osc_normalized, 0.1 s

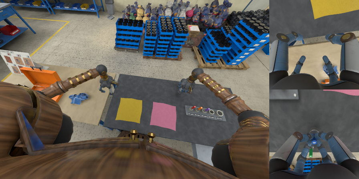R 659 -423 899, 0 0 -100, 72 69 0, 12, tips 0 -15 178, 16 0 178, 0 16 179, -16 0 179. L 534 329 948, 0 1 -100, -82 -57 0, 110, tips 0 65 179, 65 0 179, 0 -65 179, -65 0 179. Base. Camera 104 9 1743, 50 8 -86, 15 -99 0

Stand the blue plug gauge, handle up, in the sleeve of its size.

[-0.036, -0.080, 0.070, 0.000, 0.000, 0.000, 1.00, 0.000, 0.000, 0.000, 0.000, 0.000, 0.000, 0.000, 0.000, 0.000, 0.000, 0.000, 0.000, 0.000, 0.000, 0.000, 0.000, 0.000, 0.000, -0.13, 0.000, 0.000, 0.000, 0.000, 0.000, 0.000, 0.000, 0.000, 0.000, 0.000, 0.000, 0.000, 0.000, 0.000, 0.000]
